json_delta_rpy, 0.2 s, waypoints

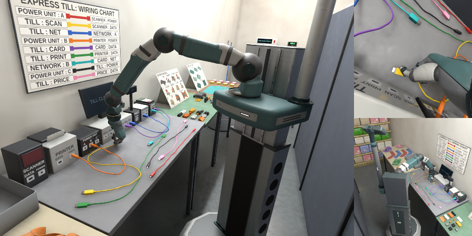R 486 -415 819, 25 -55 -80, -33 73 -60, 0, tips 54 53 113, 20 57 124, 5 36 71. Base. Camera 757 590 1343, -51 -78 -36, -85 53 5

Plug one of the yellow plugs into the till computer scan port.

{"arm": {"position": {"x": -13.1, "y": 17.9, "z": -2.2}, "rotation": {"roll": 0.2, "pitch": 0.2, "yaw": -0.1}, "thumb": {"thumb_x": -0.5, "thumb_y": -0.4, "thumb_z": -2.1}, "index": {"index_x": 2.0, "index_y": 4.9, "index_z": 2.6}, "middle": {"middle_x": 0.1, "middle_y": 0.2, "middle_z": 0.3}}}
